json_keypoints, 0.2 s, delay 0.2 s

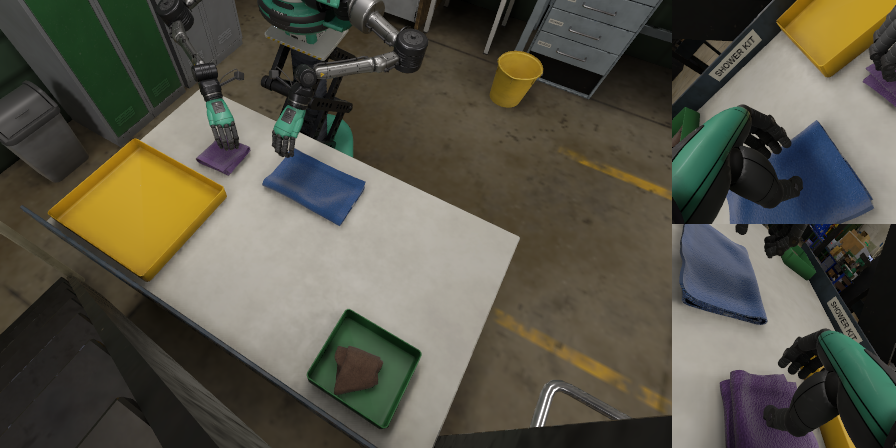R 557 86 76, 18 14 -97, 51 83 21, 49, tips 15 15 124, 21 79 125, 4 79 125, -13 79 122, -28 80 109. L 519 291 139, -1 1 -100, -100 2 1, 37, tips 15 -21 125, 21 -72 125, 4 -73 125, -13 -73 122, -28 -75 109. Base. Camera 1132 835 1044, -43 -25 -86, -52 85 1
{"right": {"points": [535.2, 69.2, 193.1, 539.1, 57.2, 68.9, 574.2, 114.5, 83.5], "thumb": [15.0, 14.9, 124.0], "index": [21.1, 78.7, 125.4], "middle": [3.5, 78.5, 124.9], "ring": [-12.7, 79.2, 122.0], "little": [-27.7, 80.4, 109.3]}, "left": {"points": [520.5, 290.1, 259.2, 490.8, 291.2, 139.6, 547.4, 290.2, 138.9], "thumb": [15.1, -20.8, 124.5], "index": [21.1, -72.2, 125.0], "middle": [4.0, -72.6, 125.2], "ring": [-12.5, -72.8, 121.6], "little": [-27.6, -74.7, 109.4]}, "base": [0.0, 0.0, 0.000]}

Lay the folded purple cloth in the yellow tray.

{"right": {"points": [515.8, 57.5, 197.5, 515.0, 50.7, 72.9, 572.3, 85.4, 89.8], "thumb": [14.9, 15.0, 124.0], "index": [20.8, 79.0, 124.8], "middle": [3.6, 78.6, 124.9], "ring": [-12.7, 79.4, 122.1], "little": [-27.7, 80.6, 109.2]}, "left": {"points": [520.6, 290.3, 259.2, 490.8, 291.4, 139.6, 547.6, 290.4, 138.9], "thumb": [14.8, -20.6, 124.3], "index": [21.0, -73.0, 125.5], "middle": [4.1, -71.9, 125.3], "little": [-27.7, -74.7, 109.1]}}
